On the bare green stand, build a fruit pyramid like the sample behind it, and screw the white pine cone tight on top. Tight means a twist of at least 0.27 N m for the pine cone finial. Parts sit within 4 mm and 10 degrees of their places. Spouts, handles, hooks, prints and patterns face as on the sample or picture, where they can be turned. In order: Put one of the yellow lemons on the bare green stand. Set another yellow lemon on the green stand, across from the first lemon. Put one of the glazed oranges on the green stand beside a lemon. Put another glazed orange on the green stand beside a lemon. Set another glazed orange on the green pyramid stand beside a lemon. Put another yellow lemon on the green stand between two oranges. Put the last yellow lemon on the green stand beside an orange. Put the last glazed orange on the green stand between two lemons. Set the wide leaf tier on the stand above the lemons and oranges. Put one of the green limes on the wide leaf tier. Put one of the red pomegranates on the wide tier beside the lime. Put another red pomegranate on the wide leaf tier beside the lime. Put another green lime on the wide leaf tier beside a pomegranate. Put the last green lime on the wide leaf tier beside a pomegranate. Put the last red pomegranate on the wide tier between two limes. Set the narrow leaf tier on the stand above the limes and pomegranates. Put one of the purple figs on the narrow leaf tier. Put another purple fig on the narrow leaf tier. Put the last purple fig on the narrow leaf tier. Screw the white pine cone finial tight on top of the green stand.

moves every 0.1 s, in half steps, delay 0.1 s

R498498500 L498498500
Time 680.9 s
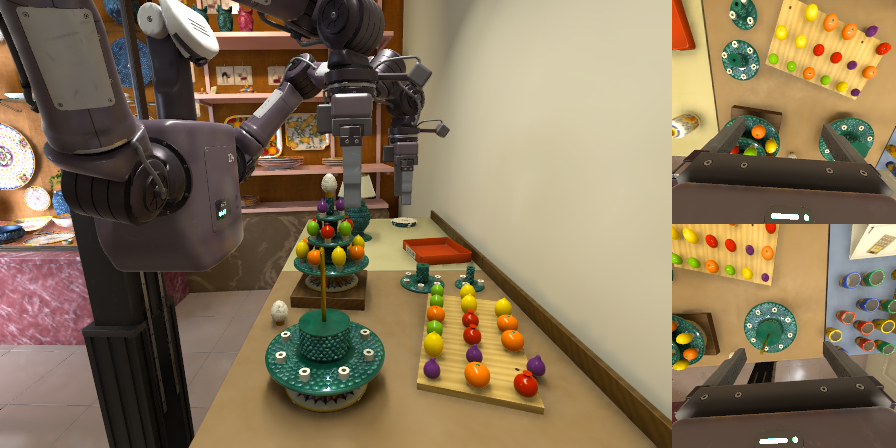C515 R505520366500600500495500400110e439451325 L537536444500600500495500400110e479459493

R498494500 L498494500
R496484503e505486503 L496486503e504488497
R496472503e506470501 L496472503e504472499
R496460503e506460501 L496458501e504462497
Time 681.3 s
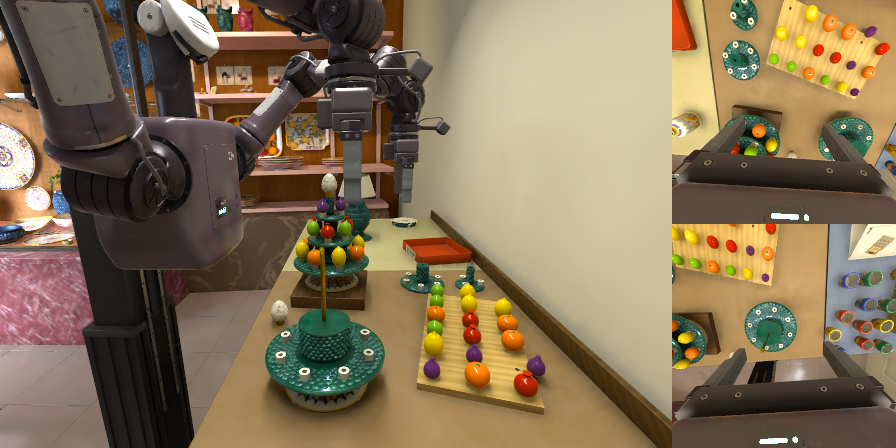C515 R505518366500600500495500400110e439450326 L538533444500600500495500400110e478458492

R496450501e503456508 L496450501e501458494
R498446500e502454510 L498448500e501458492
R498454500e503456506 L498454502e503460493
R498460502e507458503 L498460502e503462495
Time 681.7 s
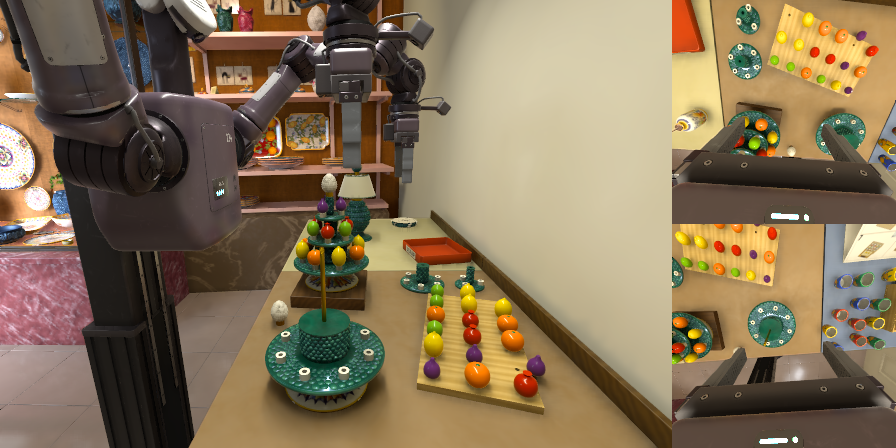C515 R505507366500600500495500400110e438440326 L537523444500600500495500400110e478448492

R498460502e506460501 L498462500e504462497
R496458503e505458503 L496458501e503460495
R496460501e504458501 L496458501e504460497
R496458501e507458503 L496458501e503460495
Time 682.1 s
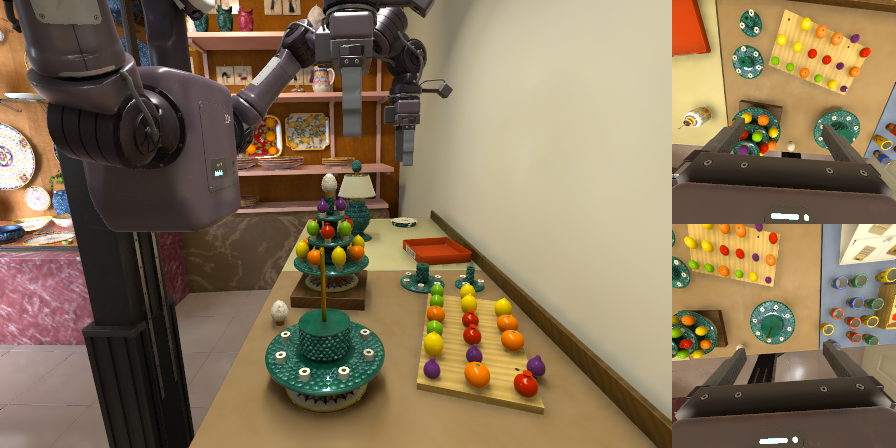C515 R505498366500600500495500400110e439431326 L538514444500600500495500400110e478439492

R496456501e507458503 L496458503e503462495
R498458502e505458503 L498458502e503462495
R498464502e508460501 L498464500e506464497
R496476501e509468496 L496476501e508470501
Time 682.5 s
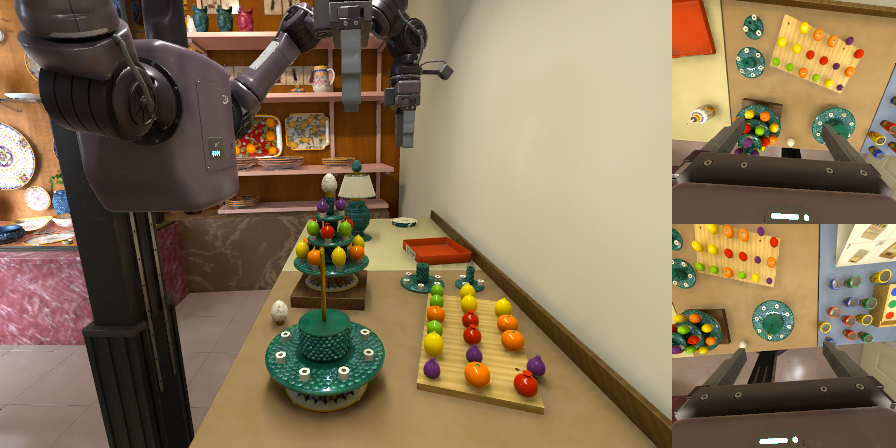C515 R505489366500600500495500400110e438422326 L538504444500600500495500400110e478430492

R496490501 Le506486499
hold
L498498502
hold
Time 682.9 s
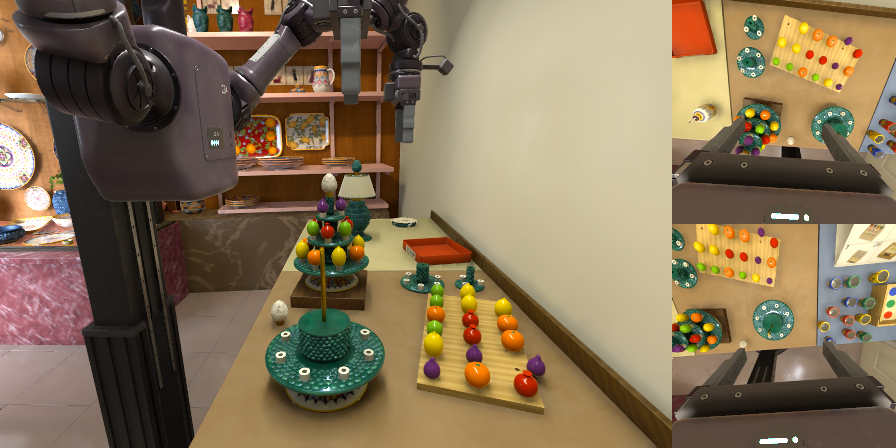C515 R505487366500600500495500400110e439418325 L537503444500600500495500400110e479426493

hold
B500500499
B502499491
B505498476
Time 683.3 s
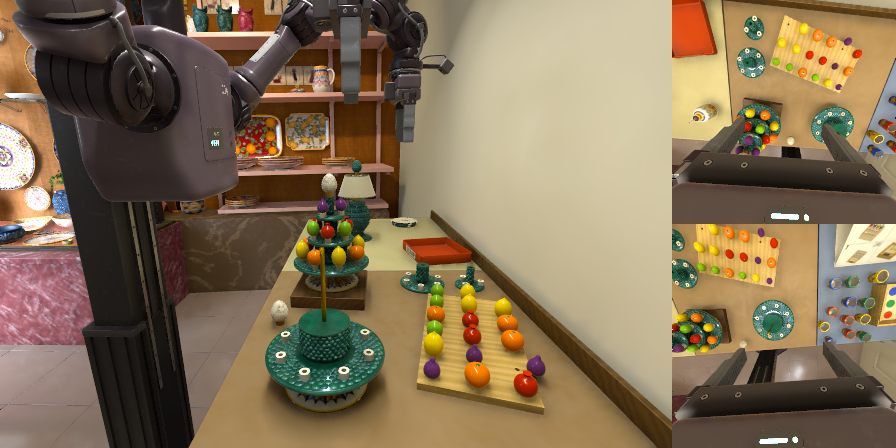C515 R505487366500600500495500400110e439418325 L538503444500600500495500400110e479426492

B509497459
B511495445
B513494437
B513494434
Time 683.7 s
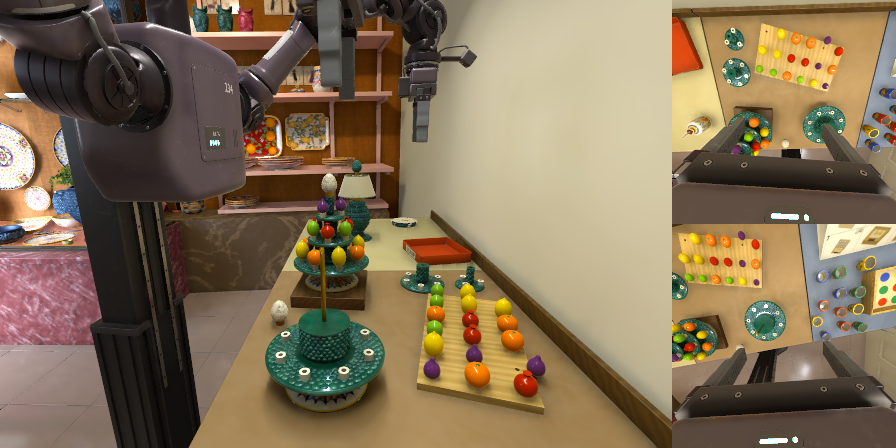C515 R501487355500600500484500401110e431418321 L542503428500600500484500401110e490426482

B513494436
B512494443
B510496454
B506498469
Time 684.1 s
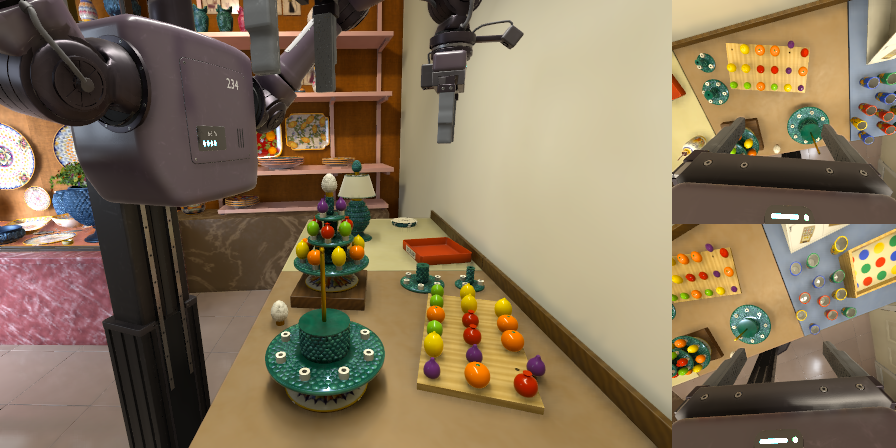C515 R490487332500600500463500407110e416418315 L546503395500600501463500407110e505426463

B502499485
hold
hold
hold
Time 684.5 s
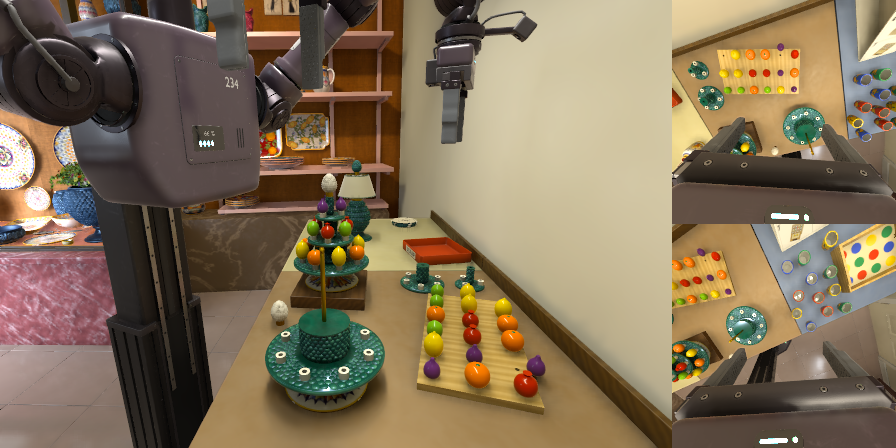C515 R488487329500600500460500409110e411418314 L546503389500600500460500409110e509426456

hold
hold
L508520514500504500460
L517542532500510500460
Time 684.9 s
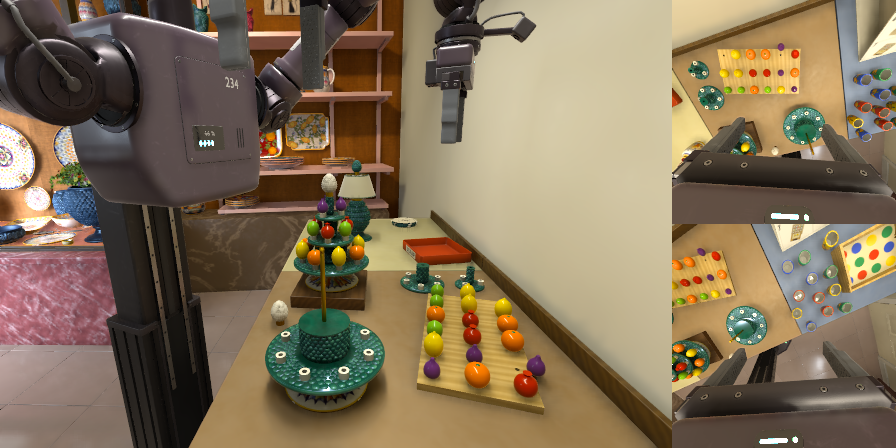C515 R488487328500600500460500409110e412418314 L547503390500600500459500409110e509426456

L528560549500514500460
L536574558500518500500
L539582560499520498460
L540582558499518498468e533546531
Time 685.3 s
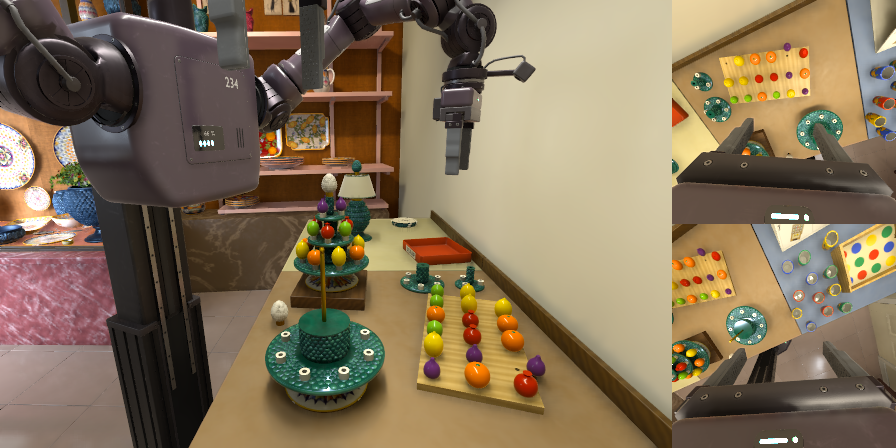C515 R488487329500600500460500409110e412418314 L554518400500600501449500414079e514431463

L538580554500518500500e535554530
L538580554500520500500e535560530
L537580557500520500500e532562532
L534582559499518498500e526562531
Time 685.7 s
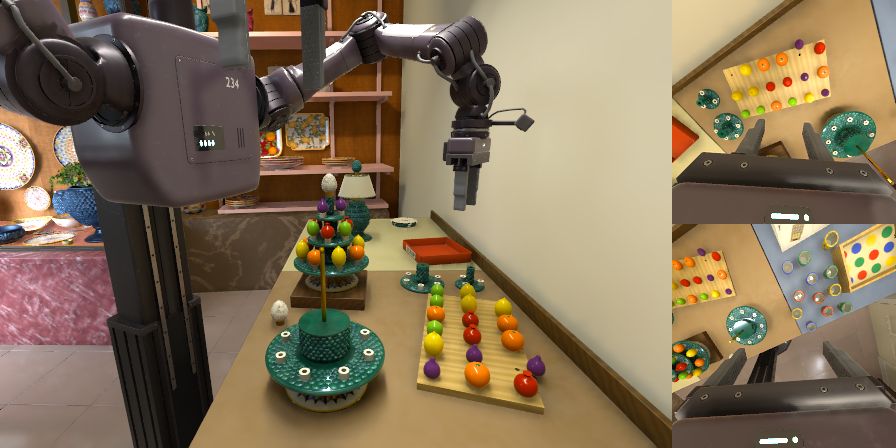C515 R488487329500600500460500409110e412418314 L563536412499600500436500423054e521442471

L532582560499518498500e522564529
L532580560500520500500e518564526
L531580558500520500500e516566523
L528580558501520497500e514570522
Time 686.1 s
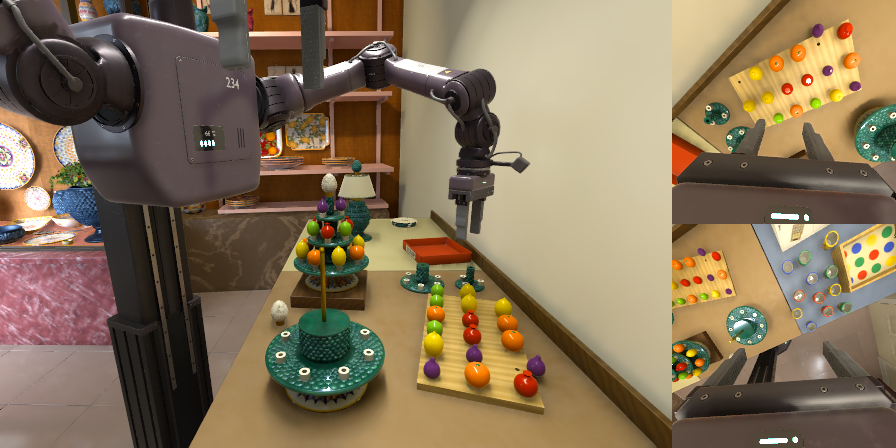C515 R488487329500600500460500409110e412418314 L571555425499600500426499433054e526456478

L527582559501520497500e510568520
L528582558500520500500e507564512
L527582556500518500500e507556503
L527580552499518498500e506552501
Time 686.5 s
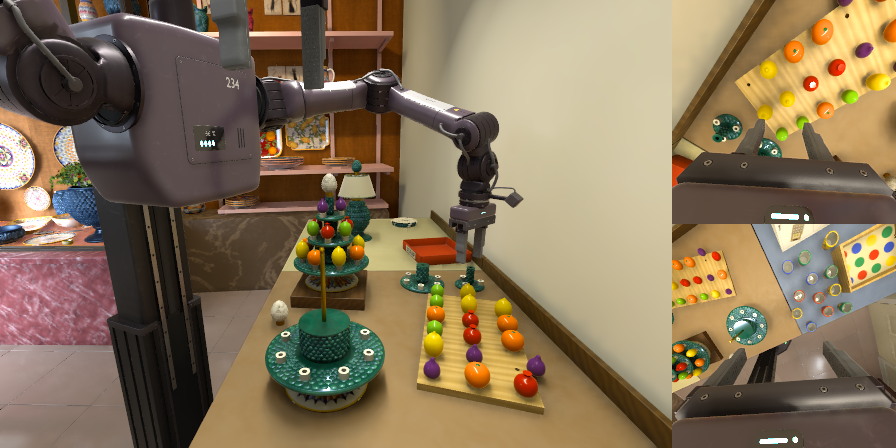C515 R488487329500600500460500409110e412418314 L577574438499600500416499445054e528470483

L522564543499516498500e505542497
L514544531502512499500e505532490
L507520515e504518488
Le504506491
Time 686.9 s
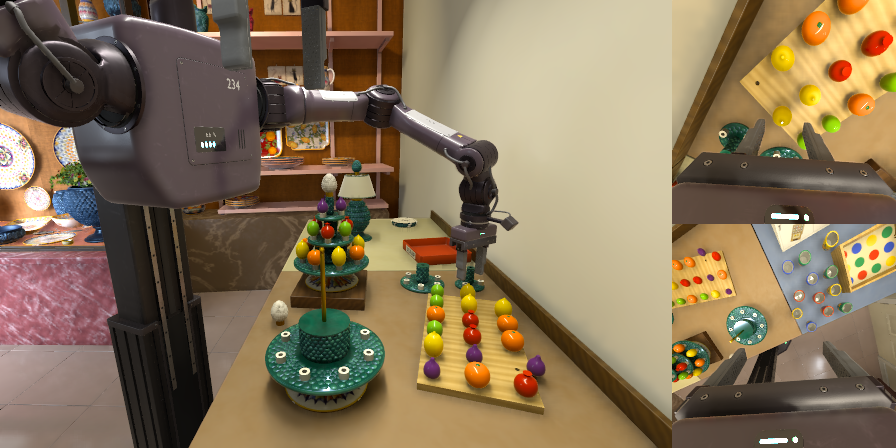C515 R488487329500600500460500409110e412418315 L582587447499600501411500454054e528480484

L498496497499500498500
hold
L497500499
L497514499
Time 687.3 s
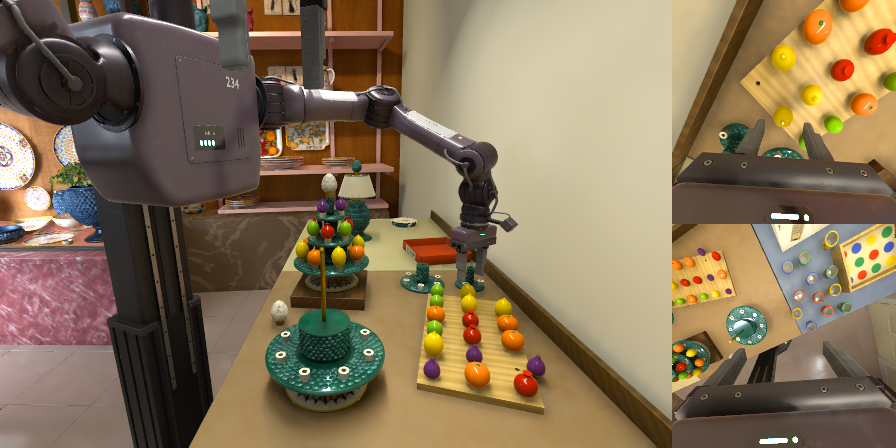C515 R488487329500600500460500409110e412418314 L582587446500600500411500455054e528480483

L497530499
L497548499
L497556499
L498548501
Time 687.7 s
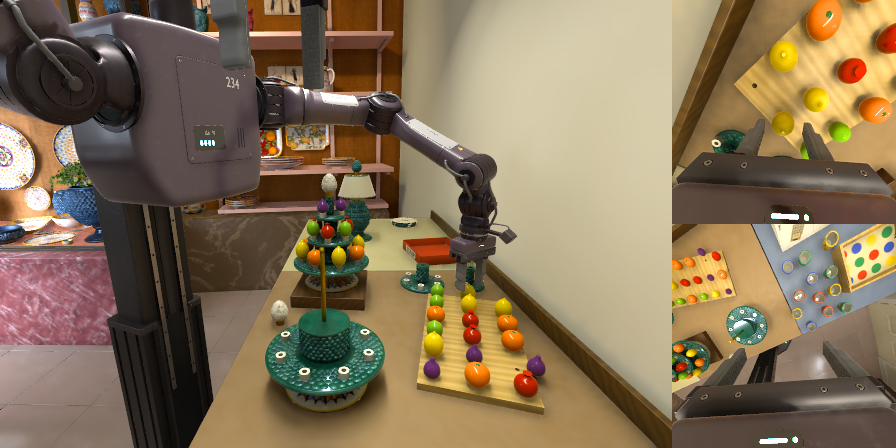C515 R488487329500600500460500409110e412418314 L582595446500600500411500454054e529484481

L497532499
L497514499
hold
hold
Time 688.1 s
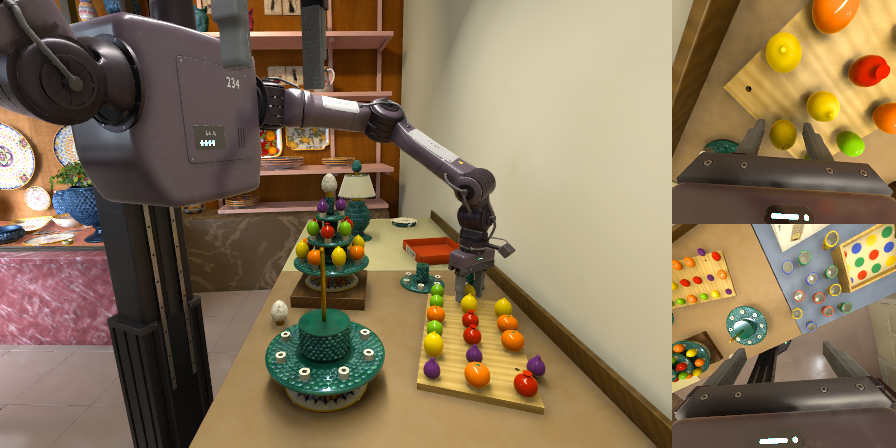C515 R488487329500600500460500409110e412418314 L583602446500600500411500454054e529489478

L497498502500500500460
L497498502500500500460
L497498499500500500460
hold
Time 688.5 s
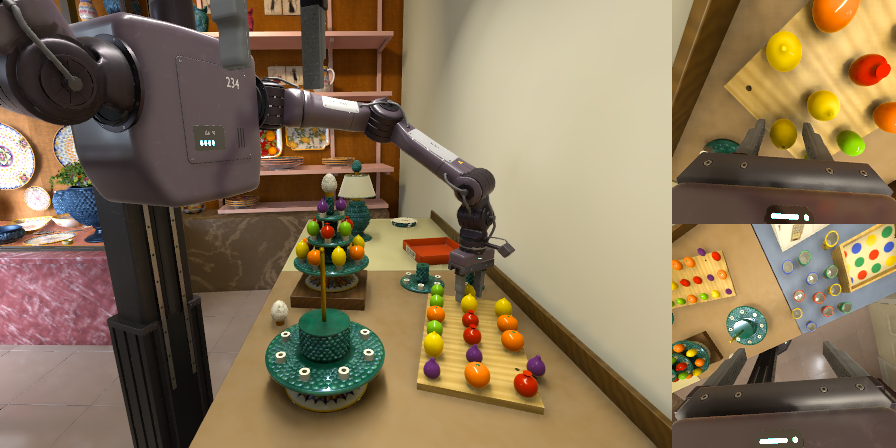C515 R488487329500600500460500409110e412418314 L582602447500600500411500454045e529489479

L497498499500500500462
hold
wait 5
L496496500
L494496501
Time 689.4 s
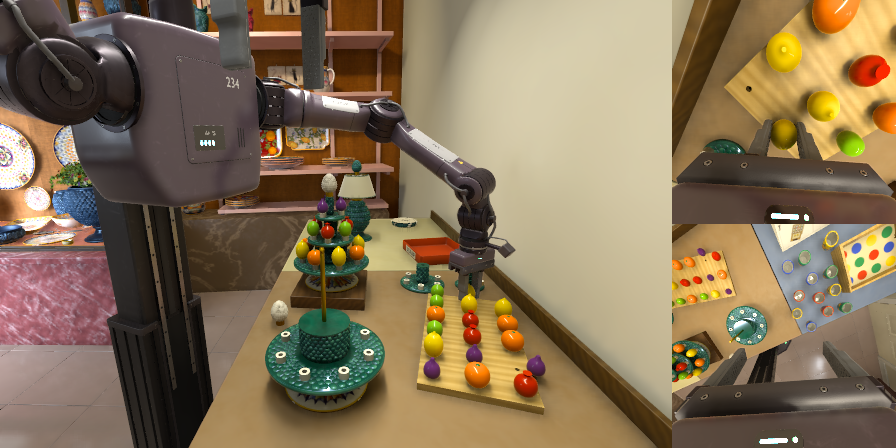C515 R488487329500600500460500409110e412418314 L583602446500600500411500455034e529489478

L494496501
hold
hold
L493474500
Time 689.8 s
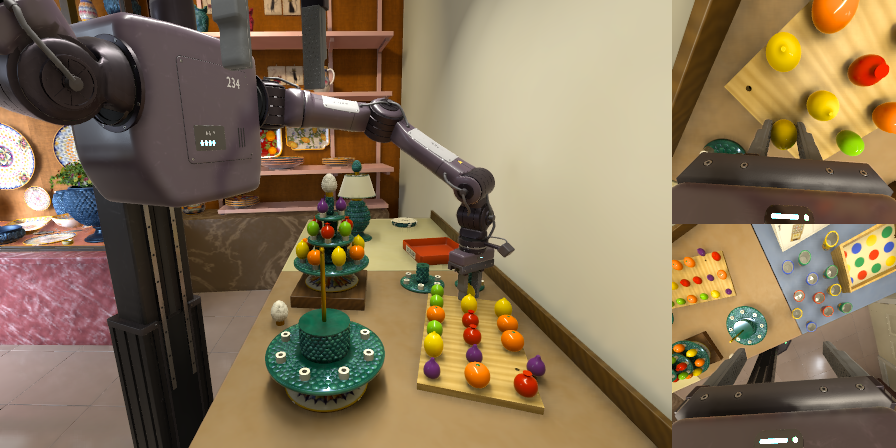C515 R488487329500600500460500409110e412418314 L582602446500600500411500454034e529489479

L487450498
L459438487500504500500e496458528
L429436473500508500500
L414440466500510500500
